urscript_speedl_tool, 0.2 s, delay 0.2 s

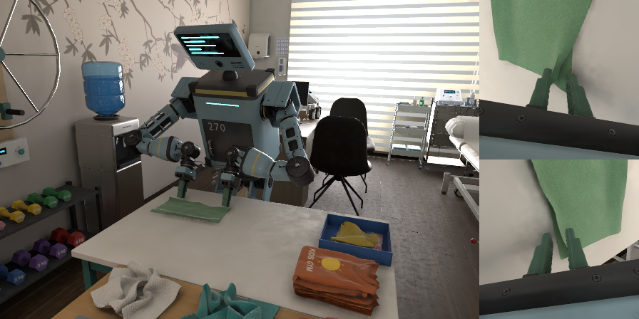R -251 592 1432, -16 88 -45, -32 -48 -82, 20. L -49 594 1351, -17 88 -45, 31 48 82, 22. Base. Camera 1420, 0 28 96, 100 -2 0

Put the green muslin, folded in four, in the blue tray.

speedl(in_tool([-0.002, -0.020, -0.020, 0.36, 0.01, -0.03]), a=5) # right
rq_move(209) # right
speedl(in_tool([-0.001, 0.016, -0.018, -0.37, 0.01, 0.00]), a=5) # left
rq_move(203) # left
set_base([0.000, 0.000, 0.00])
